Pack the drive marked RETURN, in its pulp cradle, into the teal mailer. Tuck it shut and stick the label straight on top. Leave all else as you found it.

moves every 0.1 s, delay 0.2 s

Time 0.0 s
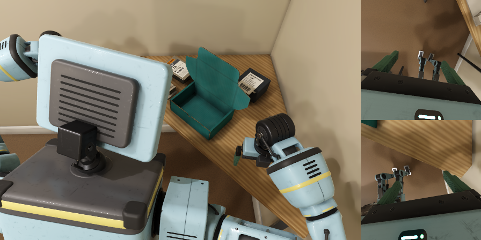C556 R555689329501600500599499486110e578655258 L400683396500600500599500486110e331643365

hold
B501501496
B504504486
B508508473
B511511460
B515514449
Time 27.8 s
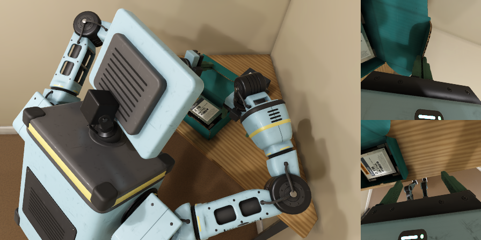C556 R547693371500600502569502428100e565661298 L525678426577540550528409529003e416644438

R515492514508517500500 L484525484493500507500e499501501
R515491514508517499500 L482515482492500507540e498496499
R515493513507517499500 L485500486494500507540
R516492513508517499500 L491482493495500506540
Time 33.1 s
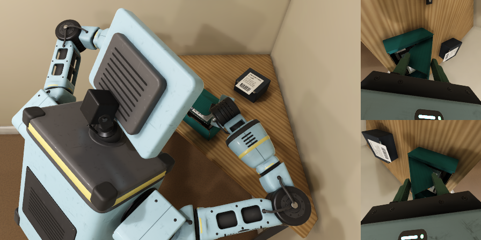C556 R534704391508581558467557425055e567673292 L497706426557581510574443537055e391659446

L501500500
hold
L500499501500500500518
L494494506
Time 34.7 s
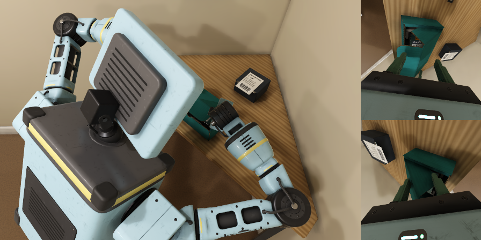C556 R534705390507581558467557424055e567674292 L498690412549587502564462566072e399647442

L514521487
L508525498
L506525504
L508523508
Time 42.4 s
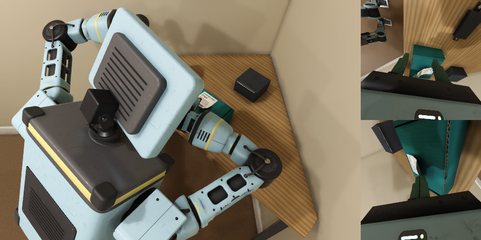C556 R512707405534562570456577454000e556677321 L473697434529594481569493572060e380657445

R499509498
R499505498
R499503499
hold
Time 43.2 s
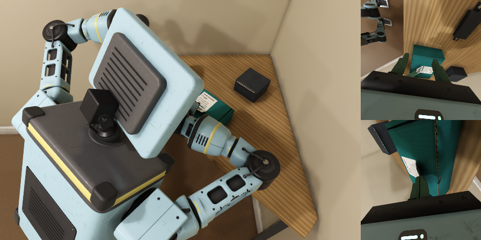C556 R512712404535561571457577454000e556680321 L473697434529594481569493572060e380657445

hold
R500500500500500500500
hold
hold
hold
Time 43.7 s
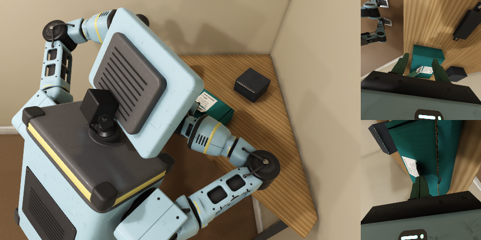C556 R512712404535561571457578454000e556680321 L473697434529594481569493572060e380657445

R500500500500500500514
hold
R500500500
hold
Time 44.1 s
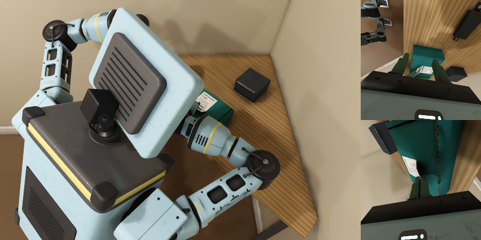C556 R512712404535561571457578454008e556680322 L473697434529594481569493572060e380657445

R499499498500500501500
R496495491499500502500
R493490486498500503486
R494486489495500505500
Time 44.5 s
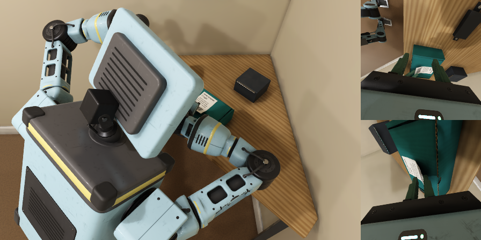C556 R511711403534561571457577454014e556680321 L473697434529594481569493572060e380657445

R497487495492500508500
R501497505489500511500
R505508514487500512500
R506512518487500513500
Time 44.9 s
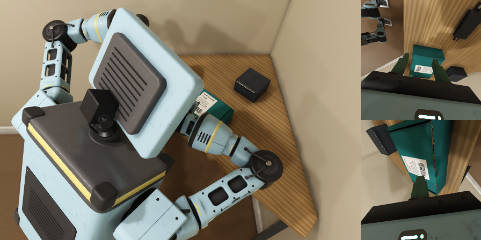C556 R509706399530569566451571449000e557677320 L473697434529594481569493572060e380657445

R506513517488500512500
R504514512491500509500
R502515507494500506500
R501515503
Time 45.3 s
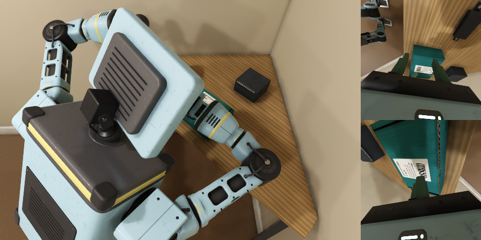C556 R512712407514586549439547436000e555679324 L473697434529594481569493572060e380657445

R500512501
R500507499
R500505500
R501497501
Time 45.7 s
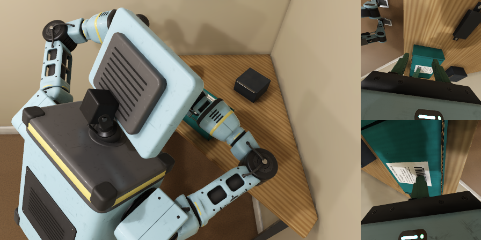C556 R512716408511588547438543435000e555681324 L473697434529594481569493572060e380657445

R504490504
R512489511
R517495516
R515503515
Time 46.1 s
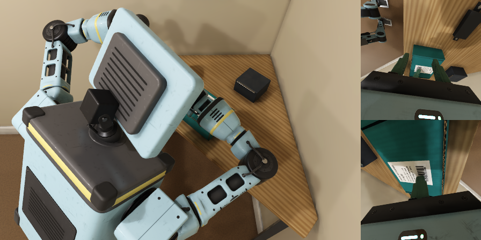C556 R513713409511588546438542434000e554680325 L474697434529594481569493572060e380657445

R509509509
R504511503
R501510501
R500508500
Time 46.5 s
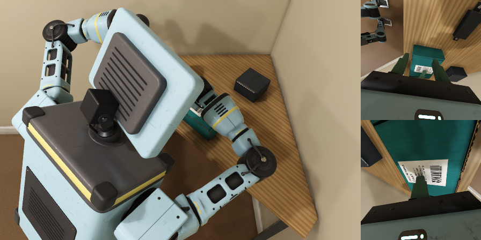C556 R518715415511588546438542434000e554681325 L474697434529594481569493572060e380657445

R500506500
R501498501 L501501501
R504491504
R512490512
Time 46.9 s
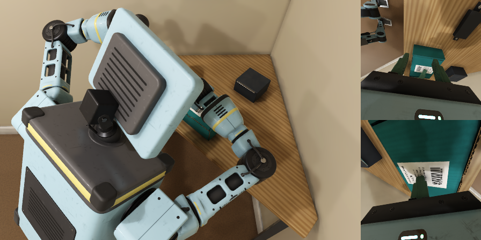C556 R518715415511588547438543434000e554681325 L473697434529594481569493572060e381657445

R516496517
R514503514
R509508508
R504511504
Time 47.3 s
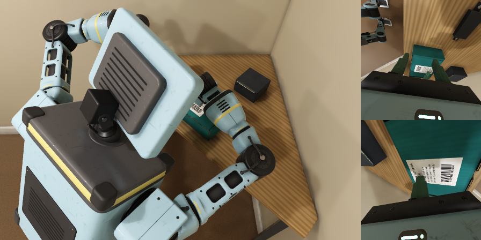C556 R523713420511588546438542434000e552680328 L474697434529594481569493572060e381657445

R501510501
hold
hold
R500508500
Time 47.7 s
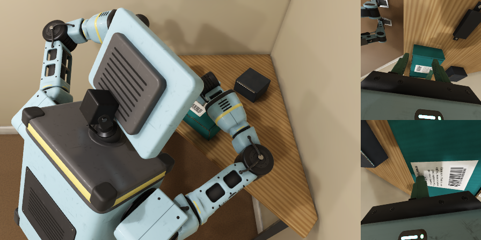C556 R525715421511588547438543434000e552681327 L474697434529594481569493572060e381657445

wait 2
R501497500
R502486496499500500540
R507476483500500500540
R511475468500500500540
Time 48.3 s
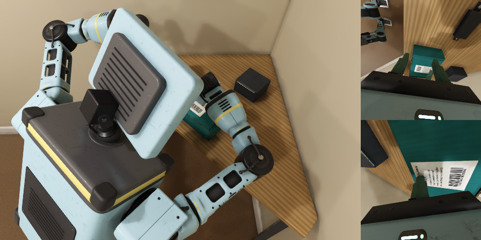C556 R525714421511588546438542434000e552679327 L474697434529594481569493572060e381657445

R514481459500500500539
R515485455e520492459
R516487454
R516487454
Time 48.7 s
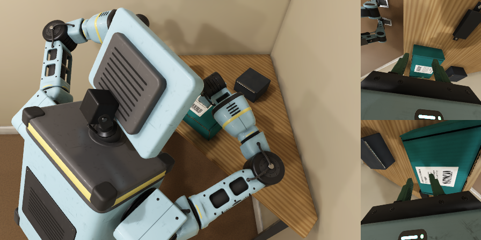C556 R529705409511588547438543434049e558677318 L474697434529594481569493572060e381657445

R516488454
R516488455
R515489457
R513490461
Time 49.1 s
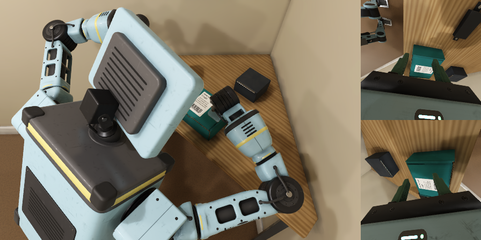C556 R538699387511588547438543434059e567674294 L474697434529594481569493572060e381657445

R510493471
R506495482
R503498492
hold
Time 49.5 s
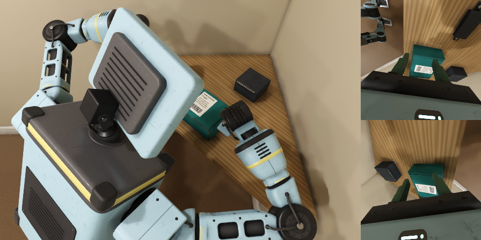C556 R543695373511588547438543434059e568674282 L474697434529594481569493572060e381657445

hold
R500500500
hold
hold
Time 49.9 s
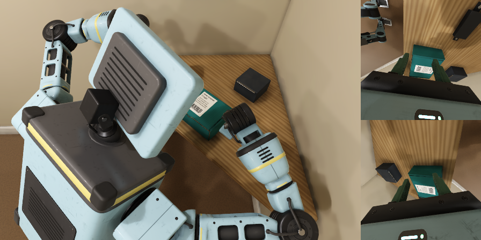C556 R543695371511588546438542434059e568673280 L474697434529594481569493572060e381657445

hold
hold
hold
hold
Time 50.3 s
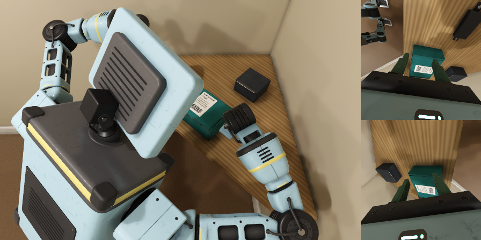C556 R543695371511588546438542434059e568673280 L474697434529594481569493572060e381657445

hold
hold
hold
hold
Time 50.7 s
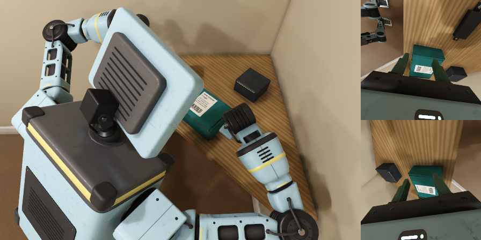C556 R543695371511588546438542434059e568673280 L474697434529594481569493572060e381657445

done
